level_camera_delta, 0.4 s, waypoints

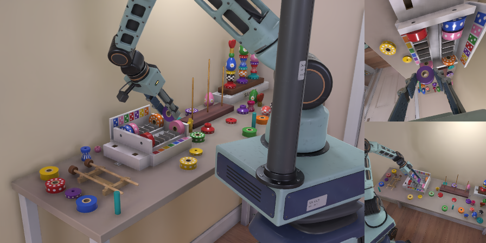R -43 446 1250, 41 77 48, -77 0 64, 51. Base. Camera 591, 0 36 93, 100 -1 0

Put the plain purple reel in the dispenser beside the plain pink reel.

R504531518510499493495 B500500500
